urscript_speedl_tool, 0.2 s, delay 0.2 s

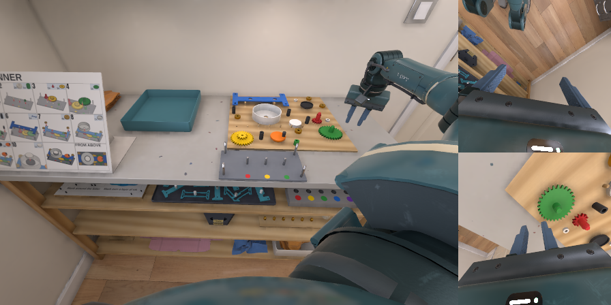R 454 374 594, 9 99 14, -85 0 52, 28. L -370 308 -31, 0 100 0, -81 0 -59, 110. Base. Head -36 42. Camera 458, 0 67 75, 100 0 0

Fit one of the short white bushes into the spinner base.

speedl(in_tool([0.000, 0.000, 0.000, 0.00, 0.00, 0.00]), a=5) # right
rq_move(191) # right
speedl(in_tool([0.000, 0.000, 0.000, 0.00, 0.00, 0.00]), a=5) # left
rq_move(0) # left
set_base([-0.078, -0.122, 0.21])
set_head([0.00, 0.00])
